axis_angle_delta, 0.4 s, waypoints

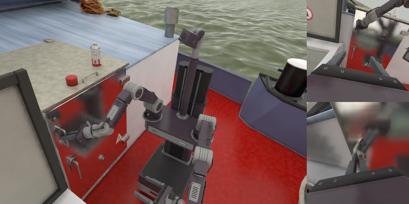R 573 -474 834, 38 -84 -38, -91 -41 0, 12. L 545 26 741, -4 -99 -10, -100 4 0, 88. Camera 1014 273 1639, -74 -36 -58, -48 87 7

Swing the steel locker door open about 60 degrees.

right position: -1.1 8.2 0.0; rotation: -0.02 -0.01 1.00 7.2; gripper: 0.0
left position: -0.1 0.3 0.1; rotation: -0.80 -0.53 0.28 0.2
